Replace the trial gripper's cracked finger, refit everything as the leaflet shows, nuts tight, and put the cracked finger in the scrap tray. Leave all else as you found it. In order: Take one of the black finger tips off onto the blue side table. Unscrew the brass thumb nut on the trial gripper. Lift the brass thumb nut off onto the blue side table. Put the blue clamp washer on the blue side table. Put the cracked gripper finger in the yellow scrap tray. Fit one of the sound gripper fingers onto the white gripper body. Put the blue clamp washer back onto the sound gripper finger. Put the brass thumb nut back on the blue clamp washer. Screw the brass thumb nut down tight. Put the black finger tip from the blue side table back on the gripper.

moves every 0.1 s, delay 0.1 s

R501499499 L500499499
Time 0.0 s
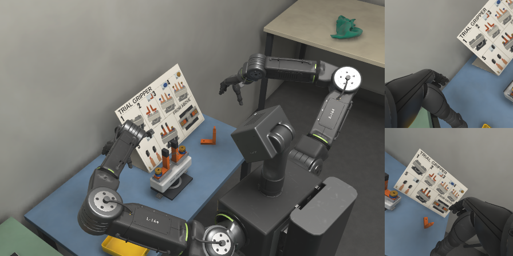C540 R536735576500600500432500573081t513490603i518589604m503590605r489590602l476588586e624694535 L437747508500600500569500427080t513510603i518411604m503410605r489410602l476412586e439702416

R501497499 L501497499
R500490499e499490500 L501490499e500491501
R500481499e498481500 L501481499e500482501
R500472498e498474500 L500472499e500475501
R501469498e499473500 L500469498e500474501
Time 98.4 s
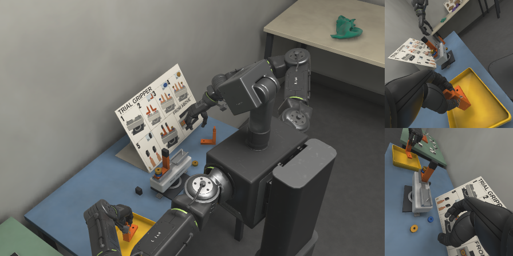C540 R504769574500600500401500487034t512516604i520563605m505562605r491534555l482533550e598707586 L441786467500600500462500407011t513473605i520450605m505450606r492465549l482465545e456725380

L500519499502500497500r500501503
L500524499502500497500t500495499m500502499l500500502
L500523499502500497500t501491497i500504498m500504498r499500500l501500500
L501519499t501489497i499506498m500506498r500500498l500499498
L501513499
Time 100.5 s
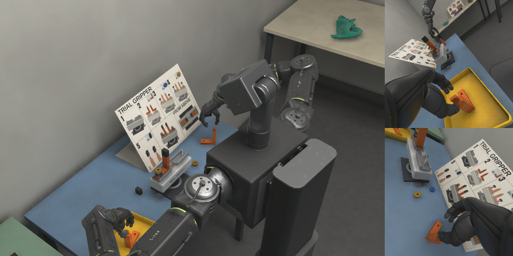C540 R520783595517599499402517503028t513519604i520560605m505560605r491534556l482533550e605713585 L441789467505600503462505407032t512483605i520439605m506438605r492466551l482466546e455724380

R506504507501502498500 L505477513
R503502504 L508477524499499501500r500500502l501500501
L512473535499498501500l501500501
L514469544499498501500
L516466549500497501500r500500501l500500501
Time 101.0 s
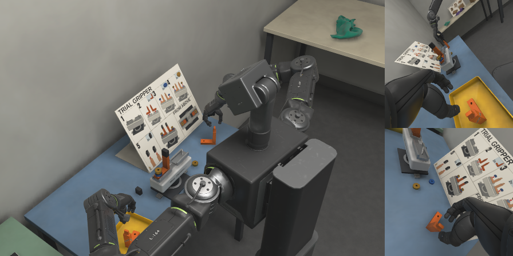C540 R523786599521598499402521506029t513519604i520560605m505560605r491534556l482533550e606714585 L443777474504600502464503407034t512484605i520437605m506437605r492466555l482467549e452723383

L517464551500497502500
L518463551500497502500
L517464549500497502500e467481548
L516466548500497501500e471476550
L514471541500498501500e477478545
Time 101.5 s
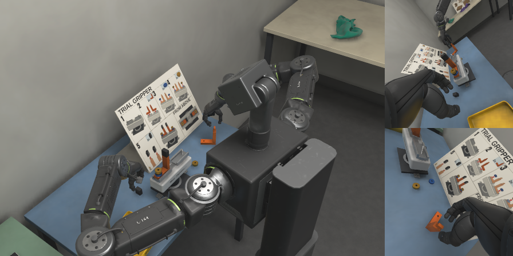C540 R523786599521598499402521506029t513519604i520560605m505560605r491534556l482533550e605713585 L450762497501600501468501405034t512484605i520437605m506437605r492466556l482467550e436718401

L511477531500498501500e485482537
L508485519
L504493508
hold
hold
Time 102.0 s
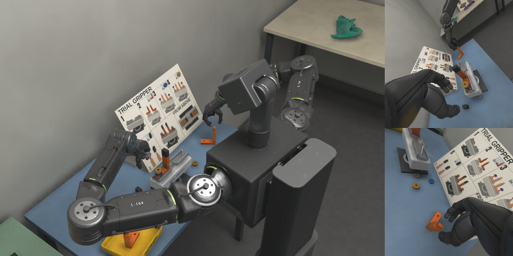C540 R523786599521598499402521506029t513519604i520560605m505560605r491534556l482533550e606713585 L455753510500600500470500404034t512484605i520437605m506437605r492466556l482467550e430710415

hold
hold
hold
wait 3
R501508499 L500500499
R501516498500499500500
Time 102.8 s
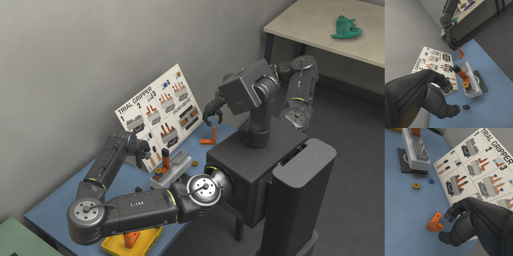C540 R523786599521598499402521506029t513519604i520560605m505560605r491534556l482533550e606713585 L455753510500600500470500404034t512484605i520437605m506437605r492466556l482467550e430710415

R501524498
R501526499
R500525499e494514503
R500522499
R501514499
